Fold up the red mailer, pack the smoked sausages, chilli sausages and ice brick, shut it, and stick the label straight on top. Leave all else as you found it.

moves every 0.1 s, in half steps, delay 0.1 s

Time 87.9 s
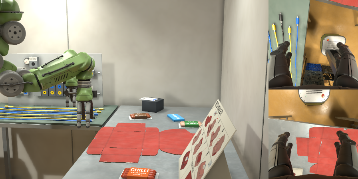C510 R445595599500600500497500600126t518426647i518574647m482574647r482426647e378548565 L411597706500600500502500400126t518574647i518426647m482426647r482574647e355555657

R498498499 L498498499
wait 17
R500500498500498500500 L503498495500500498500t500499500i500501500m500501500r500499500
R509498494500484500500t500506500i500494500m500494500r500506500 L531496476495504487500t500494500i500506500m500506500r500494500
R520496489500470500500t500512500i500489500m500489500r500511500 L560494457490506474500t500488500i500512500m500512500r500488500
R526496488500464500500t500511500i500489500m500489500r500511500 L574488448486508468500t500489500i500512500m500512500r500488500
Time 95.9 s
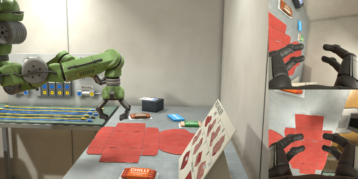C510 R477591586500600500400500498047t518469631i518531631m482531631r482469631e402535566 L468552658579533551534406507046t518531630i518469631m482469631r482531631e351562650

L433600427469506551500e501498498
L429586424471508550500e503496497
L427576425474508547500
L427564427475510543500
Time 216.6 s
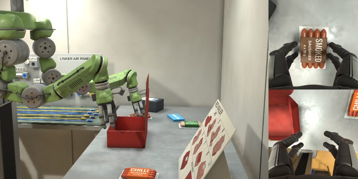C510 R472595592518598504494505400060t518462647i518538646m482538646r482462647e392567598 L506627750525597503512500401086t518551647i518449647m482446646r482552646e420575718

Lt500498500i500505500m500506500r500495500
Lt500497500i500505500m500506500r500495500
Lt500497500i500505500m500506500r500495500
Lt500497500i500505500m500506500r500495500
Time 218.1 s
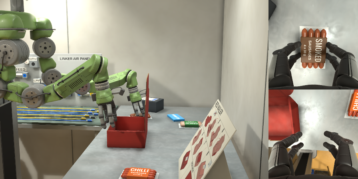C510 R472595592518598504494505400060t518462647i518538646m482538646r482462647e392567598 L506627750525597503512500401065t518541646i518460646m482458646r482543647e420575718

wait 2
L498454499
L498408499
R498498499 L495384495
L486390483
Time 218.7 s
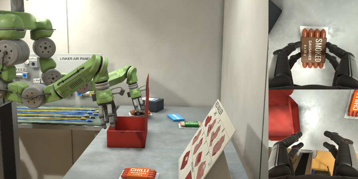C510 R472595592518598504494505400060t518462647i518538646m482538646r482462647e392567598 L506615750526597503512500401064t518541646i518461647m482459647r482542647e421570719

L465414457500502500500
L447442434500504500500
L439470418500506500500
L439486410500508502500
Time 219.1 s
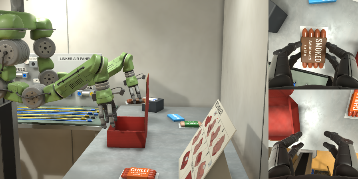C510 R472595592518598504494505400060t518462647i518538646m482538646r482462647e392567598 L500600741526597502510500401064t518541646i518461647m482459647r482542647e416569715

L446496402500508502500
L459496397500508502500
L472496391498508500500
L484498389498508500500
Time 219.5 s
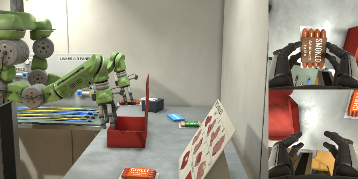C510 R472595592518598504494505400060t518462647i518538646m482538646r482462647e392567598 L488599718526597502504501400064t518541646i518461647m482459647r482542647e403572704

L495498390498506500500
L505496390500506500500
L509498389500506500500
L509498391498508500500
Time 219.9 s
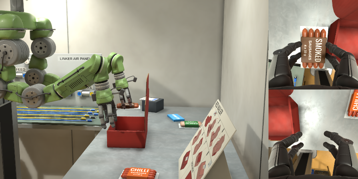C510 R472595592518598504494505400060t518462647i518538646m482538646r482462647e392567598 L488599697526597501500501400064t518541646i518461647m482459647r482542647e403573698

L509496391498508500500
L509496391498506500500
L510496393498506499500
L509498399498506499500
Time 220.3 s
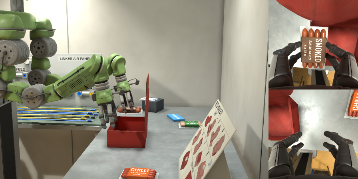C510 R472595592518598504494505400060t518462647i518538646m482538646r482462647e392567598 L491599673525597499495501400064t518541646i518461647m482459647r482542647e408572691

L504498437
L499496480
L498496500498502499500
hold
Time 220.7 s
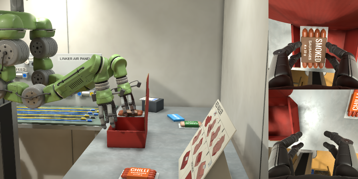C510 R472595592518598504494506400060t518462647i518538646m482538646r482462647e392567598 L493599659525597498493500400064t518541646i518461647m482459647r482542647e411571685

hold
hold
hold
L499498502
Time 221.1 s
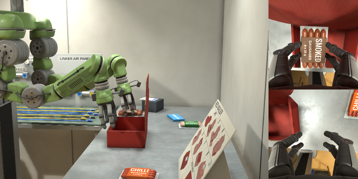C510 R472595592518598504494506400060t518462647i518538646m482538646r482462647e392567598 L493599659526597497492499400064t518541646i518461647m482459647r482542647e411571685

L497496505
hold
hold
hold
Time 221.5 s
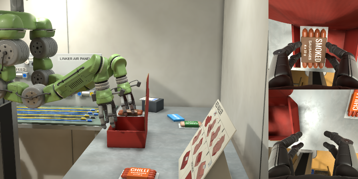C510 R472595592518598504494506400060t518462647i518538646m482538646r482462647e392567598 L493598659526597497492499400064t518541646i518461647m482459647r482542647e411571685

L496534501
L494568499
L494580499
L496576501
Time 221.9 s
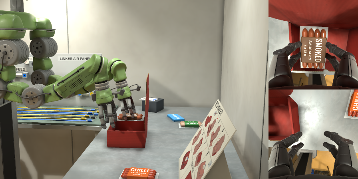C510 R472595592518598504494506400060t518462647i518538646m482538646r482462647e392567598 L492606659525597498492500400064t518541646i518461647m482459647r482542647e410575686

L496572501
L498562500
L498544500
L496526501
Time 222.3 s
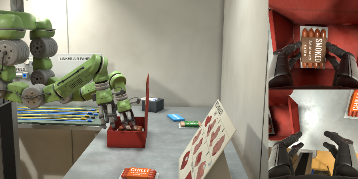C510 R472595592518598504494506400060t518462647i518538646m482538646r482462647e392567598 L492622659525597498492500400064t518541646i518461647m482459647r482542647e407582687

L496510501
hold
hold
hold
R516506465500502500500t500497500i500503500m500503500r500498500 Lt500494500i500508499m500510499r500490499
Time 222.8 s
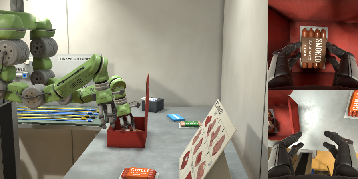C510 R472595592518598504494506400060t518462647i518538646m482538646r482462647e392567598 L492626659526597497492499400064t518541646i518461647m482459647r482542647e406583687

R536516428499504502500t500491500i500508500m500508500r500492500 Lt500498500i500503500m500503500r500497500
R545520413499506502500t500486500i500514500m500514500r500487500 L500500500t500501500i500499500m500499500r500501500
R545520411498506500500t500485500i500516500m500515500r500484500 L500492500t500501500i500499500m500499500r500501500
R543518414496506499500m500511500e545490465 L498454500t500502500i500498500m500498500r500502500e502494500
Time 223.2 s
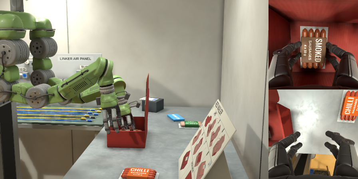C510 R479598580516599503491505401075t518454647i518545646m482545646r482455647e400566593 L492626659526597497492499400065t518542647i518460647m482458647r482543647e406583687

R541516414496506499500i500506500 L496412501t500503500i500498500m500498500r500502500
R541516414496506499500 L497392503t500506500i500492500m500495500r500505500
R541518414498506499500 L496394511t500510500i500488500m500490500r500510500
R543518414496506499500 L489418542501500504500t500511500i500487500m500489500r500511500
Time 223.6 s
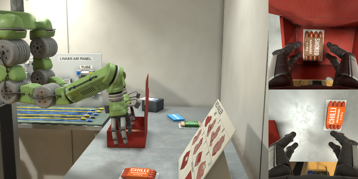C510 R489602561515599501487503401096t518444647i518556647m482555647r482444647e410564585 L492610659526596497492499400072t518545647i518457647m482455647r482546647e408578686

R545518413496506499500 L481444574499500506500r500507500
R544516418496506499500e529492475 L475468594497500507500e480470538
R539514423496504499500e549482455 L474482605497500507500
R523508451498504499500e532484470 L470488608498500509500e489492521
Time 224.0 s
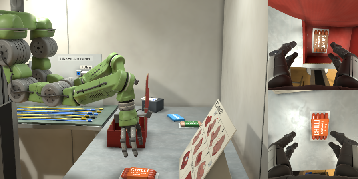C510 R499607543515599498482501402096t518444647i518556647m482555647r482444647e421560576 L489597672524597496492498400095t518556647i518445647m482445647r482556647e407571691

L472490607498500509500
R500498500 L472490607497500507500
L472490599497500507500
L482492562
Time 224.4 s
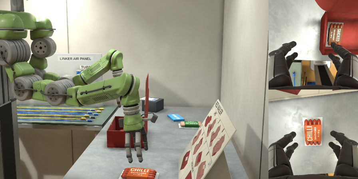C510 R503608536515599498481500402096t518444647i518556647m482555647r482444647e425558572 L483595695519598494492495400095t518556647i518445647m482445647r482556647e402569699

Re502502500 L493498522e497482505
hold
hold
R497530503500498500500
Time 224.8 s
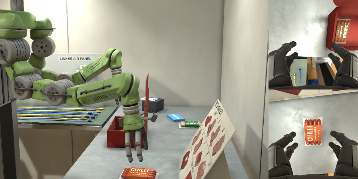C510 R503608536515599497481500402096t518444647i518556647m482555647r482444647e425558572 L480594703517598493492494400095t518556647i518445647m482445647r482556647e400566701

R495558505
R495568505 L499498502
R499560502
R498552500
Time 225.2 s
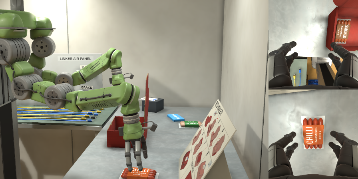C510 R502618537515599497481500402096t518444647i518556647m482555647r482444647e424563573 L480594703517598493492495400095t518556647i518445647m482445647r482556647e400566701

R498542500
R498522500
hold
hold
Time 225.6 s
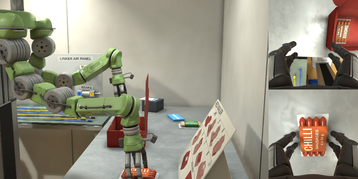C510 R502627537515599497481500402096t518444647i518556647m482556646r482444647e424566573 L481594703517598494492495400095t518556647i518445647m482445647r482556647e401566701

hold
hold
hold
R497498503
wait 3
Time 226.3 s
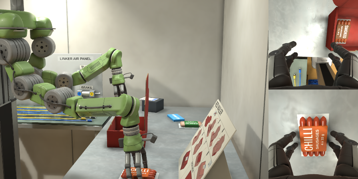C510 R502627537515599497481500402096t518444647i518556647m482556646r482444647e423566573 L480594703517598493492495400095t518556647i518445647m482445647r482556647e401566701

Rt500506500i500495500m500495500r500505500
hold
Ri500495500m500495500
Ri500495500m500494500r500505500
Ri500495500m500494500r500505500
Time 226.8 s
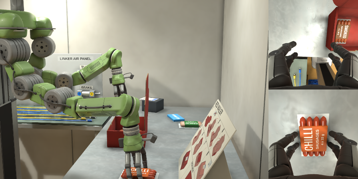C510 R502627537515599497481500402085t518450647i518551647m482551646r482448647e423566573 L480594703517598493492495400095t518556647i518445647m482445647r482556647e401566701

Rt500501500i500495500m500495500r500505500
Rt500502500i500495500m500495500r500505500
Rt500503500i500495500m500495500r500505500
Rt500504500i500495500m500495500r500505500
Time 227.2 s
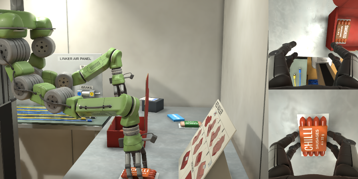C510 R502627537515599497481500402079t518451647i518546647m482546646r482453647e423566573 L480594703517598493492495400095t518556647i518445647m482445647r482556647e401566701

Rt500504500i500495500m500495500r500505500
Rt500504500i500500501m500500501r500501500
Rt500499500i500499500m500499500
Rt500503500i500493500m500493500r500507500
R498498500t500507500i500486499m500487499r500513500
Rt500510499i500484498m500484498r500516498
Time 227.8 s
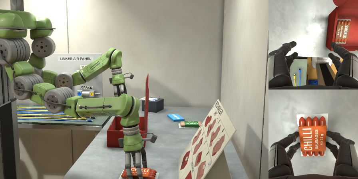C510 R502627537515599497481500402072t518455647i518542647m482543647r482455647e423566573 L480594703517598493492495400095t518556647i518445647m482445647r482556647e401566701

Ri500486498
hold
Rr500514499
Rm500487499
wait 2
R498452500
R497406503
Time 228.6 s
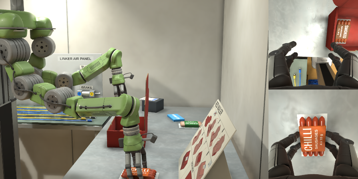C510 R502627537515599498481500402067t518457646i518540646m482541646r482457646e423566573 L480594703517598494492495400095t518556647i518445647m482445647r482556647e401566701

R493386506
R485394516
R466414537500498500500
R444440559
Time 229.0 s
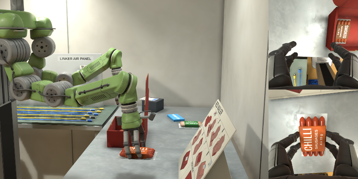C510 R500604539516599497482500402067t518457646i518540646m482541646r482457646e423560573 L480594703517598494492495400095t518556647i518445647m482445647r482556647e400566701

R432470576500496502500
R432486584
R440496592500496502500
R454498599
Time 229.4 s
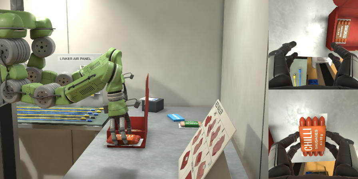C510 R486599555516599497484500401067t518457646i518540646m482541646r482457646e411563582 L480594703517598494492495400095t518556647i518445647m482445647r482556647e401566701

R469498604500496502500
R484498607
R499498609502498501500
R509498609502496501500
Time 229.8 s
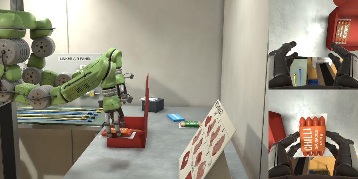C510 R481599580516599497487500401067t518457646i518540646m482541646r482457646e401567594 L480594703517598494492495400095t518556647i518445647m482445647r482556647e401566701

R515498607
R519498606502496500500
R519496606
R519498606500498500500
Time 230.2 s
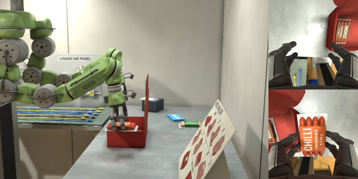C510 R484599601515599498489500401067t518457646i518540646m482541646r482457646e403567600 L481594703517598494492495400095t518556647i518445647m482445647r482556647e401566701

R519496606500496500500
R519498605502496500500
R521498604
R519498596502496500500
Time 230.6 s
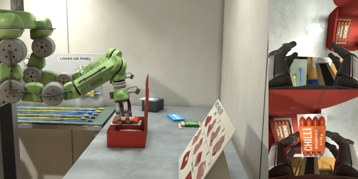C510 R488599624515599498491499400067t518457646i518540646m482541646r482457646e408566608 L481594703517598494492495400095t518556647i518445647m482445647r482556647e401566701

R510496559
R501496520
R498498499501500498500
hold
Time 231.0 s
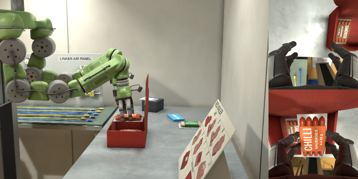C510 R490599635515599499492500400067t518457646i518540646m482540646r482457646e412565614 L481594703517598493492495400095t518556647i518445647m482445647r482556647e401566701

hold
hold
hold
hold
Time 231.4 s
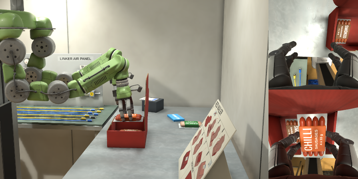C510 R490599635515599499492500400067t518457646i518540646m482541646r482457646e412565614 L480594703517598493492495400095t518556647i518445647m482445647r482556647e401566701

R499498496
hold
hold
hold
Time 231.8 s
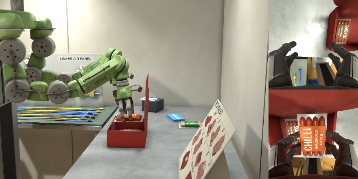C510 R491599634515599499492500400067t518457646i518540646m482541646r482457646e412565614 L480594703517598493492495400095t518556647i518445647m482445647r482556647e401566701

R498532499
R498568499
R495582497
R496576499
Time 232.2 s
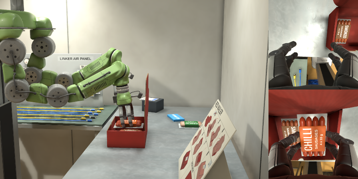C510 R490611634515599499492500400067t518457646i518540646m482540646r482457646e410572613 L481594703517598493492495400095t518556647i518445647m482445647r482556647e401566701

R498570499
R498562499
R498544499
R498526499
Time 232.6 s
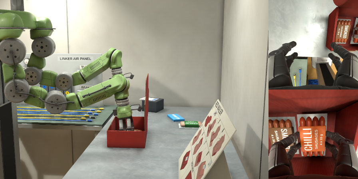C510 R490624634515599499492500400067t518457646i518540646m482540646r482457646e409577613 L481594703517598493492495400095t518556647i518445647m482445647r482556647e401566701

R498510500
hold
hold
hold
R498498499t500503500i500494500m500494500r500507500 L505502513499484502500
